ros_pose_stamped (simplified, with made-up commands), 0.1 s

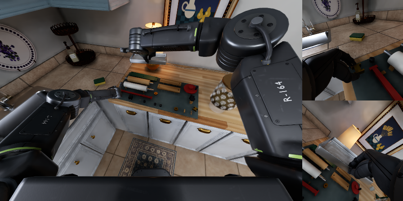R 643 20 360, 21 -8 -97, 94 -24 23, 0, tips 12 35 103, 20 43 106, 6 45 106, -9 36 47, -18 35 43. L 684 289 42, 48 -14 -87, -29 -96 0, 22, tips 13 -22 104, 19 -57 105, 5 -57 105, -8 -34 49, -18 -34 44. Base. Head 0 52. Camera 132 2 664, 61 0 -79, 0 -100 0
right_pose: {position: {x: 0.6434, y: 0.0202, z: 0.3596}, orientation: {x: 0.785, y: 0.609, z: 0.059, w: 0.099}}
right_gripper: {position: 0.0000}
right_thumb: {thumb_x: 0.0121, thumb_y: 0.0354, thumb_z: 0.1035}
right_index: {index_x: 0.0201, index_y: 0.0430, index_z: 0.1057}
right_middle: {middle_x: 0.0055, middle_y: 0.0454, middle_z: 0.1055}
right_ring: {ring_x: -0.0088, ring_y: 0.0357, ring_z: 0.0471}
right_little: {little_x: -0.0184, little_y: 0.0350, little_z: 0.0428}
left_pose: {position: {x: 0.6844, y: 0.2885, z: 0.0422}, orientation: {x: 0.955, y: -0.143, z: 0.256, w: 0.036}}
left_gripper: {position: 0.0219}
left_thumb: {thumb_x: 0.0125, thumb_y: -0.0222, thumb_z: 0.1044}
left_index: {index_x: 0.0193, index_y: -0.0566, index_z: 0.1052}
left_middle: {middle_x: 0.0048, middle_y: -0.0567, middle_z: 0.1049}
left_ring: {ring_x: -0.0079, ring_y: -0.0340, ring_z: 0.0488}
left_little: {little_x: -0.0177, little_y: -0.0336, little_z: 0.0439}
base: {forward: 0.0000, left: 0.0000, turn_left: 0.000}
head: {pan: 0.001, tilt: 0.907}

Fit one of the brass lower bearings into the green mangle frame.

right_pose: {position: {x: 0.6447, y: 0.0264, z: 0.3692}, orientation: {x: 0.783, y: 0.612, z: 0.064, w: 0.097}}
right_thumb: {thumb_x: 0.0202, thumb_y: 0.0742, thumb_z: 0.0756}
right_index: {index_x: 0.0131, index_y: 0.0197, index_z: 0.0920}
right_middle: {middle_x: 0.0028, middle_y: 0.0235, middle_z: 0.0904}
right_ring: {ring_x: -0.0086, ring_y: 0.0355, ring_z: 0.0469}
right_little: {little_x: -0.0180, little_y: 0.0350, little_z: 0.0428}
left_pose: {position: {x: 0.6614, y: 0.2848, z: 0.0905}, orientation: {x: 0.950, y: -0.190, z: 0.245, w: 0.036}}
left_gripper: {position: 0.0074}
left_thumb: {thumb_x: 0.0138, thumb_y: -0.0365, thumb_z: 0.1006}
left_index: {index_x: 0.0185, index_y: -0.0490, index_z: 0.1033}
left_middle: {middle_x: 0.0050, middle_y: -0.0506, middle_z: 0.1029}
left_ring: {ring_x: -0.0080, ring_y: -0.0341, ring_z: 0.0487}
left_little: {little_x: -0.0176, little_y: -0.0341, little_z: 0.0430}
base: {forward: 0.0000, left: 0.0001, turn_left: 0.000}
